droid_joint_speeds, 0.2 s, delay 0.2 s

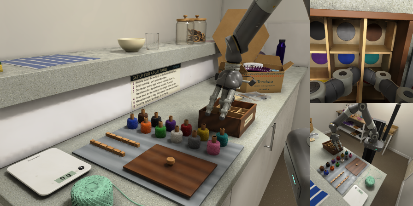R joints 66 30 7 104 -11 55 -151, 343 -450 86, 8 7 -99, 27 96 9, 0, tips 0 -13 175, 30 109 169, 0 9 178, -30 110 169. Torso joints 804. Base. Camera 285 567 442, 33 -89 -31, -94 -35 -1

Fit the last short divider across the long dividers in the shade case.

[-0.02, 0.03, -0.01, -0.07, -0.05, 0.10, -0.01, 1.00, 0.000, 0.000, 0.000, 0.000, 0.020, -0.010, 0.000, 0.000, 0.000, 0.000, -0.014, 0.007, 0.000, 0.000, 0.000, 0.00]
